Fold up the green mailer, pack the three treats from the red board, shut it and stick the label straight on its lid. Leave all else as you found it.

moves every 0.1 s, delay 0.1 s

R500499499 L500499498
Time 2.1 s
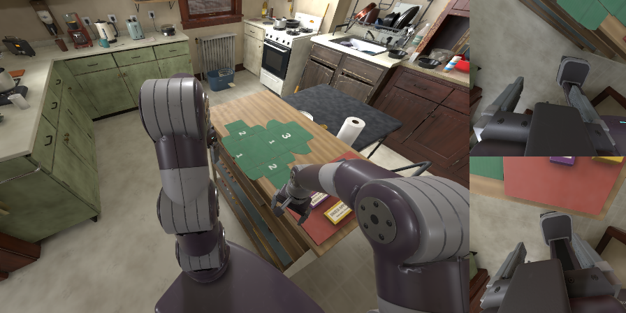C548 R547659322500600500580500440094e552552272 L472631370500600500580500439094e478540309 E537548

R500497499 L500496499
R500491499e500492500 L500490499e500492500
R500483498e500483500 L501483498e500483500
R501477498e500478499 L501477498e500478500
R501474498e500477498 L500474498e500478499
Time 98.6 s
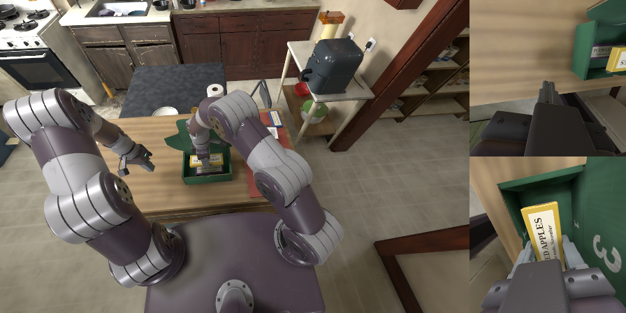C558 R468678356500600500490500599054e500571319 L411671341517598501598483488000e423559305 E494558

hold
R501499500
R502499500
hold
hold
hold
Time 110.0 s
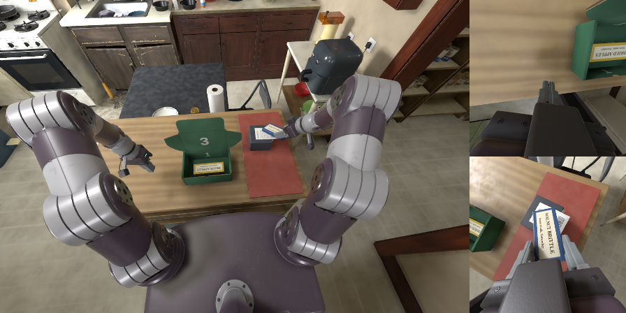C558 R551660376459582540569500572057e561559314 L411672341517598501598483488000e422560305 E494558

R484499453500480500500
R484499453499480500500
R481499455499480500500
R477499459500480500500
R467500471500482501500
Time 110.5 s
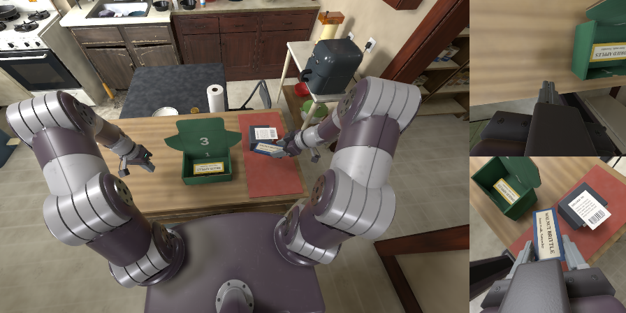C558 R541661355448582525542499591057e559555306 L411672341517598501598483488000e422560305 E494558

R459501484500484501500
R454501494499487501500
R453501500500489500500
R453501503500490500500
R453500503500490501500
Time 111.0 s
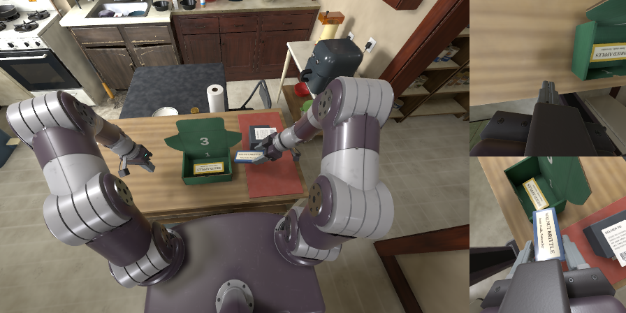C558 R517662352445583511519500598057e547555309 L411672341517598501598483488000e423560305 E494558

R454500503500491501500
R454501504500491501500
R454501504501490501500
R454500504501490501500
R454500504500491501500
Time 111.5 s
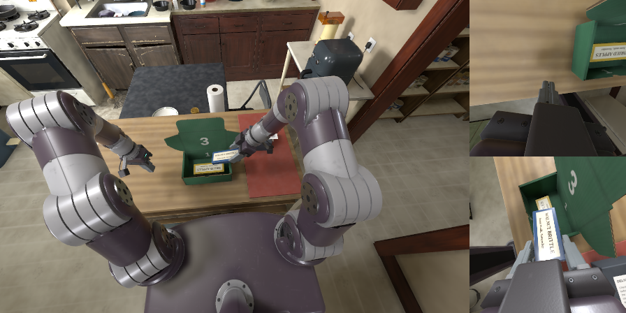C558 R489663355443582500500500600057e534559315 L411672341517598501598483488000e423560305 E494558

R455501504500492501500
R464501503501493501500
R476499502501495501500
R489498500500497501500
R497498499
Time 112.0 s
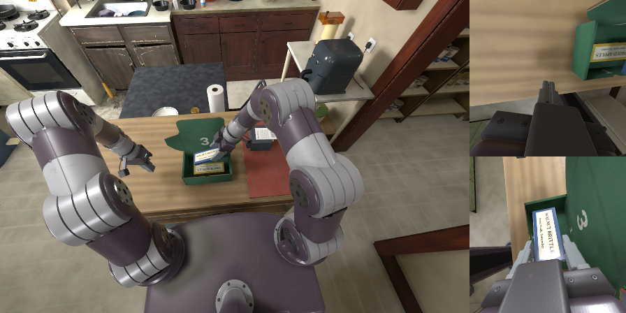C558 R476664356443582495490500600057e525563318 L411672341517598501598483488000e423560304 E494558

hold
hold
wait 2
R502499500
hold
hold
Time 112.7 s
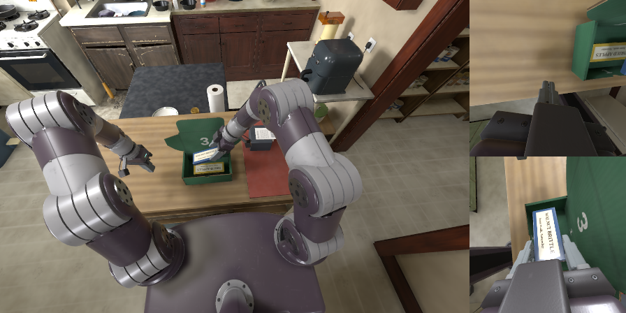C558 R475664357443582494490500599057e525564318 L411672341517598501598483488000e423560304 E494558

hold
R500509499
R499520499
R498527499
R498530499
R498529498
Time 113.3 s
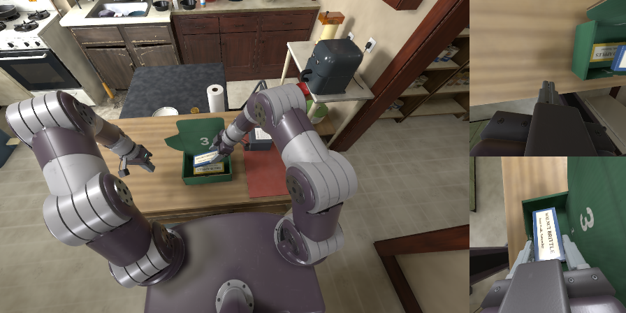C558 R474673357443582494490500599057e523572322 L411672341517598501598483488000e423560305 E494558

R499526497
R501522498
R503518499
R504516500
R505515499
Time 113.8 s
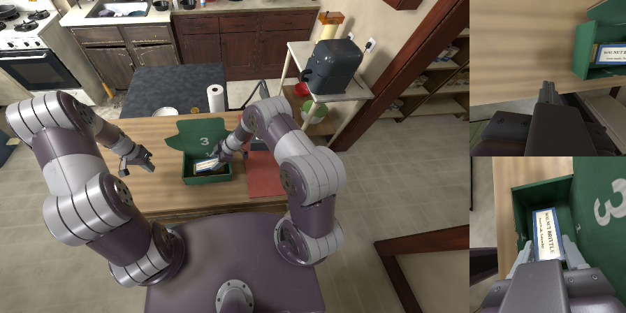C558 R474688357443582494490500599058e522581326 L411672341517598501598483488000e423560305 E494558

R504512499
R504510499
R503505499
R502501499500500500519
hold
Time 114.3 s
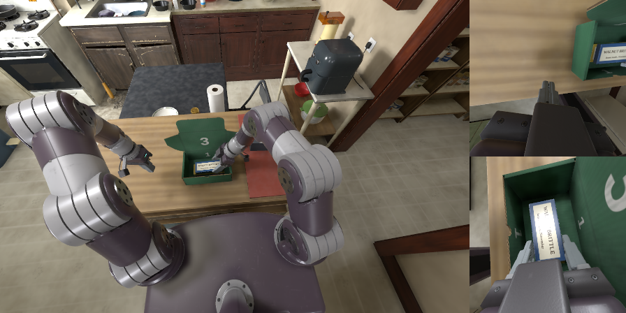C558 R475692357442582494490500599059e522585327 L411672341517598501598483488000e423560304 E494558

hold
hold
hold
hold
R501483499 L500485504502497502500
R502467499500501499500 L499470510504494504500
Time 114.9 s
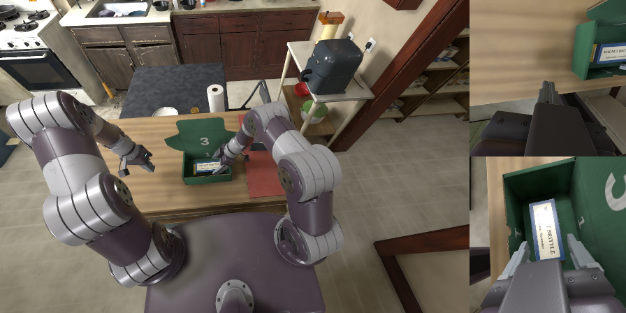C558 R476687357443582494490500600077e522583326 L411668342515599504598485490000e424558303 E494558

R508459497499506497500 L499460514506492506500
R515459494497513494507 L499455516507491507500
R524469493495520490500 L499452517507491507500
R530482491494525488500 L501453518507491506500
R533488490494528487500 L510457519508492505500
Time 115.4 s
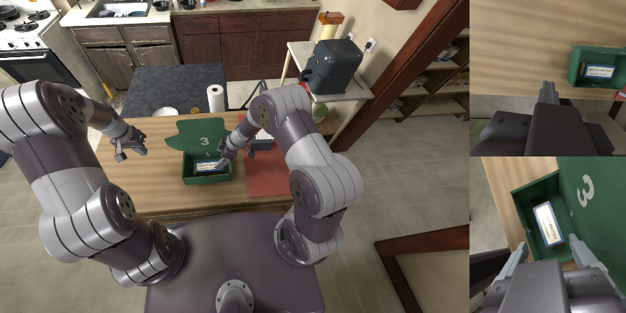C558 R485672354454589504519505598084e526563317 L410646351503599517600496504000e433546293 E494558

R534489490494528486500 L521462519508494504500
R534489489493528486500 L532469518507497503500
R534489488493529486500 L539476517507499501500
R532490489493529488500 L542480517507500500500
R529492491494529493500 L543481517506500500500
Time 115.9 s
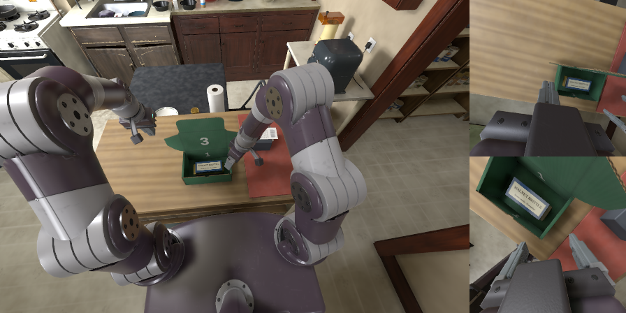C558 R504666348482598510572506569084e527550311 L429629363496595531599500511000e443540286 E494558

R523495495494530499500 L545484517506500500500
R518497498495531504500 L545487518505501500500
R515498499495530507500 L545493520504501500500
R513499500496529508500 L544500521
R512499500496530507500 L536504517
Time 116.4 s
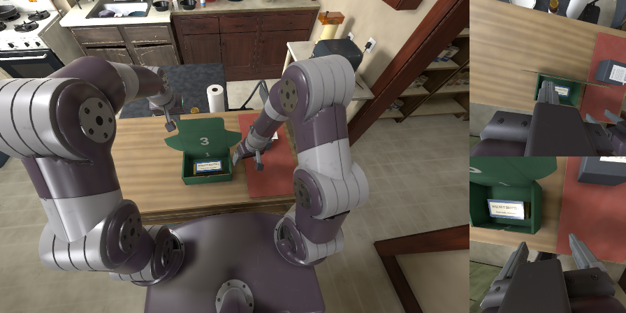C558 R512665348479597511595518524084e533548310 L450625373495593537599501511000e451541289 E494558

R512498500496530507500 L526504512
R513498500496529507500 L514503506
R513498500495529507500
R512498500495530506500
R512499500495529505500
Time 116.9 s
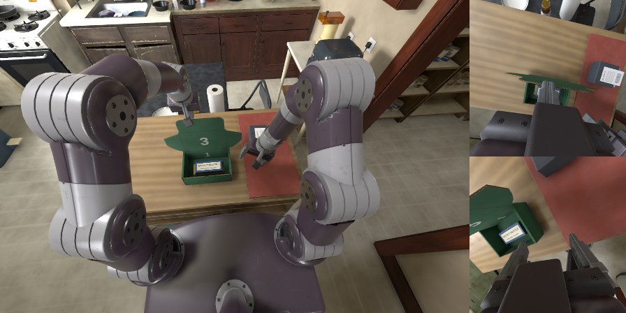C558 R519664349474595517589530467084e538547308 L457626376496593537599500510000e454543292 E494558

R511499500496524504500
R508499500497517503500
R504499499498509502500
L500499499
hold
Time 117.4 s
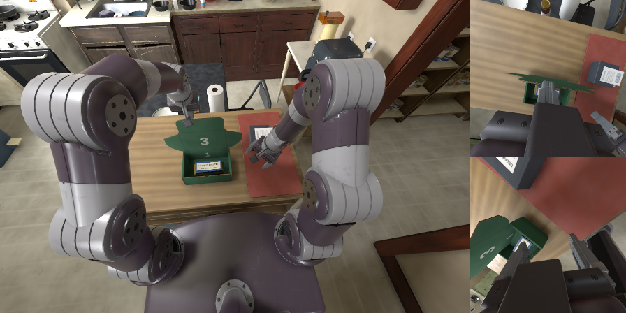C558 R522664349474595519575532442084e541547308 L457626376496593537599500510000e454543292 E494558

hold
hold
hold
R499500499
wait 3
L500507500
L500514502
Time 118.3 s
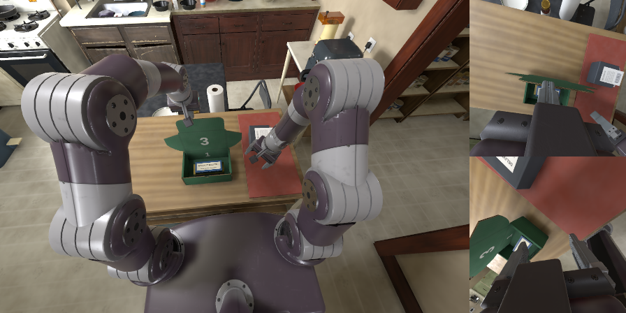C558 R522664349474595519575532443084e540547308 L457626376496593537599500510000e454543293 E494558

L500512500
L501506498
L501504496
L501505495
hold
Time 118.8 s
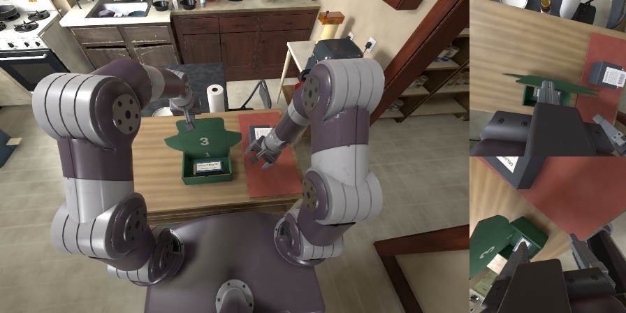C558 R522664349474595519575532443084e540547308 L458631376496593538599500510000e454544294 E494558

hold
L500505499
hold
L501505496
L502505482
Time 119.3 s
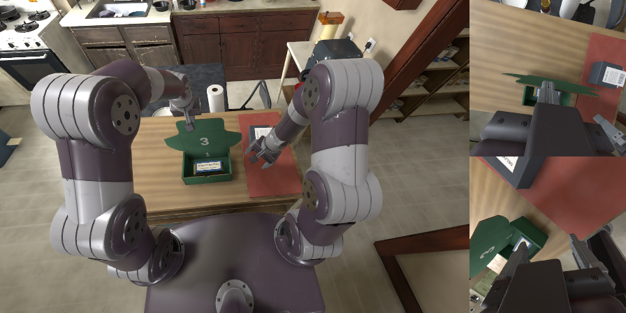C558 R522664349474595519575532443084e540547308 L457631376496592538599500510000e454544294 E494558

L503506468
L504509463
L503513466
L503516474
L502519480
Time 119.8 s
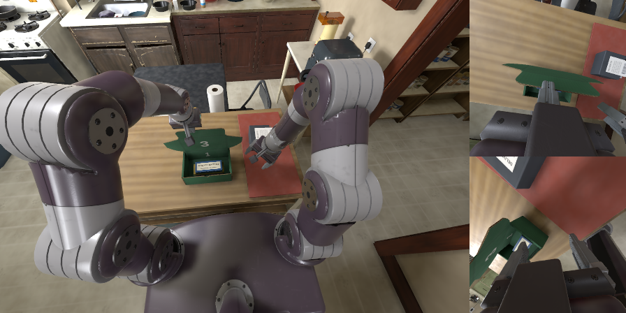C558 R522664349474595519575532443084e540547309 L459634361496592538599500510000e453540283 E494558

L502522485
L501525488
L501529489497500500500
L501532489496500499500
L501530493494500499500
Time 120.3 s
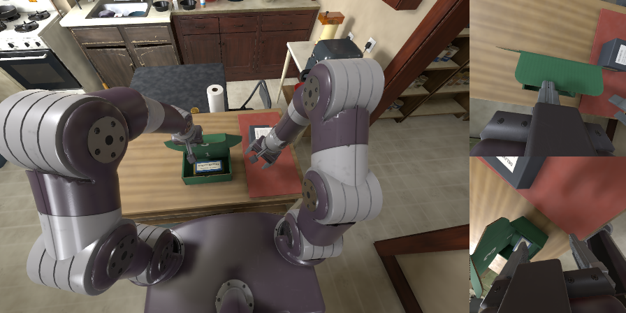C558 R522664349474595519575532443084e540547308 L460646353496593535599500510000e454543286 E494558

L500526498491500499500
L500524502491500499500
L499523504491500499500
L499520506491500499500
R500499500500502501500 L498515504492500499500
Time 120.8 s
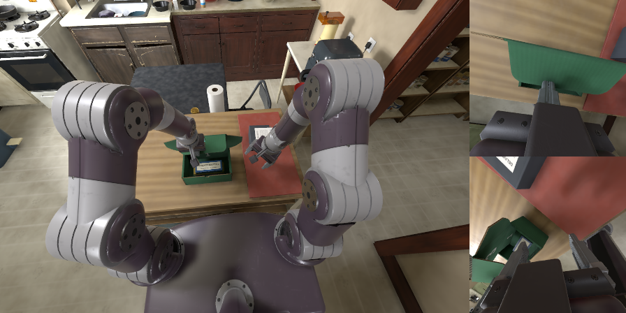C558 R522664349474595519575532443084e540547308 L460660354498598520599500510000e455550300 E494558

R500498505497511504500 L492505490
R501497511493520508500 L484495476501497499500
R502497515490528511500 L471493474502486493500
R503496518489533513500 L459495480501475486500
R502496521489534513500 L452498488501469482500
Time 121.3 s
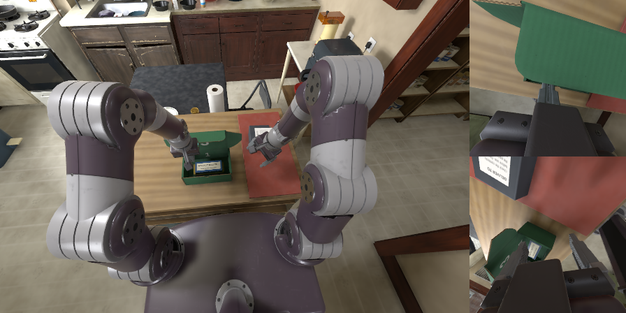C558 R523663355467593518546532418084e543548313 L450661346504598517597492524000e447547295 E494558

R502497522489534513500 L450500494500465481500
R503496522489535514500 L454500500498463482500
R504496522488535514500 L461500505495463482540
R504497524488534513500 L468500509492462483540
R502499528488534512500 L474500513491462484540
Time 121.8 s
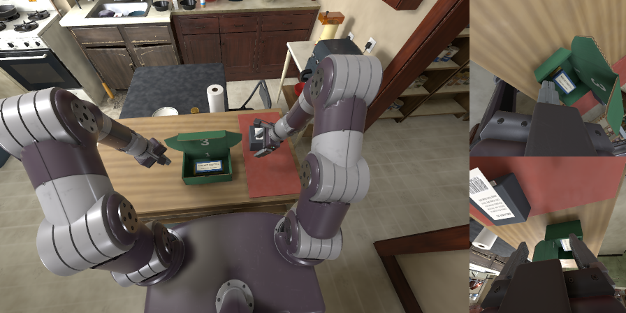C558 R525662367457587522478514403084e548552320 L427661346526594523553466578014e430552296 E494558

R499502537486534511500 L476500515490463485540
R496505542485532510500 L476500515490463484540
R495505537488526508500 L477500516491463484515
R496503528491519506500 L477500516491463485500
R498501514496511503500 L478500518490463485500
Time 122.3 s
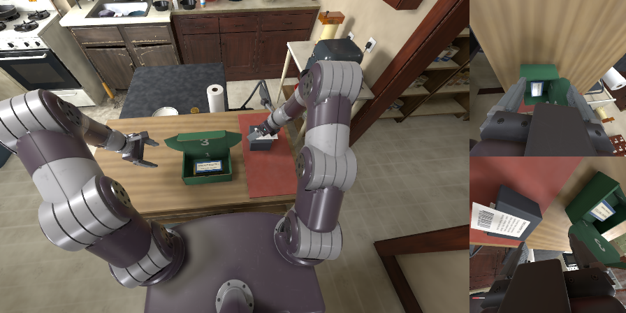C558 R524664386455585526430484431084e548561329 L414661354537589528479479595084e418558301 E494558

L480501522490462485500
L486504532489463486500
L492506541487465487500
L496506540489472489500
L499504532492480492500
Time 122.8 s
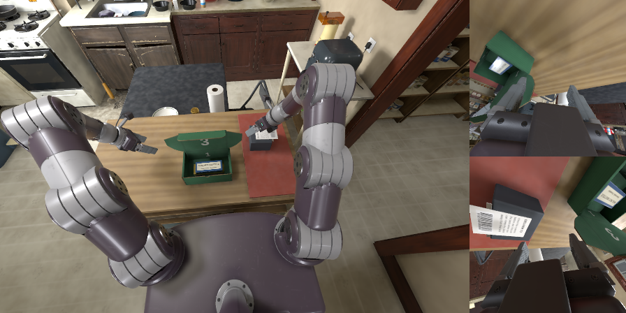C558 R523664389455585527426481435084e548562329 L405664373540585534419514557084e413569311 E494558

L500502516496489497500
L501499504500496500500
hold
hold
hold
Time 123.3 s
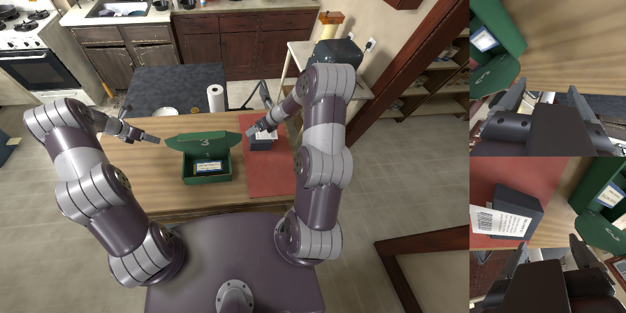C558 R523664389455585527426481435084e548561329 L404664377539585535414519548084e413571314 E494558

hold
hold
hold
R501499499 L501499498500500500500
hold
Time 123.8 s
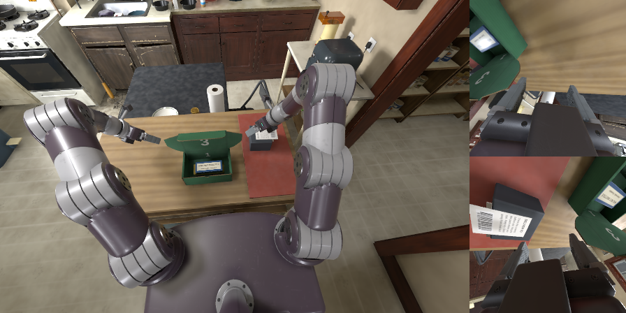C558 R523664389455585527426481435084e548562329 L405664377539585535415519548084e413571313 E494558

hold
R501499499
hold
R500499499 L502499499
R494499498 L508498499
R488499496 L514498498
